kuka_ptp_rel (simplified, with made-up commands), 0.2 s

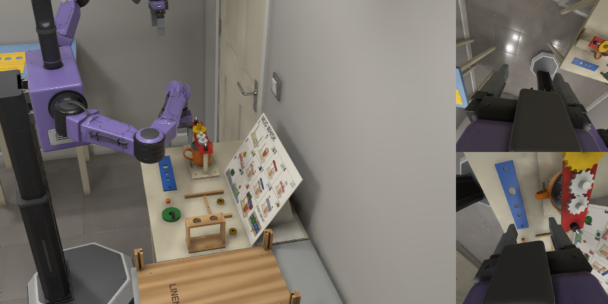R joints 85 50 94 114 -58 -111 18, 451 -160 159, 1 0 -100, 99 -13 1, 68. L joints 151 44 45 84 -8 -124 69, 499 309 433, 0 0 -100, 0 -100 0, 94. Torso joints 826. Base. Camera 35 -1701 1227, 30 76 -57, 93 -35 3

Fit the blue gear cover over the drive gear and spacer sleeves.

R: PTP_REL {A1 -4.05, A2 -0.45, A3 -2.07, A4 3.50, A5 -6.50, A6 3.52, A7 2.99}
R: GRIP(72.2)
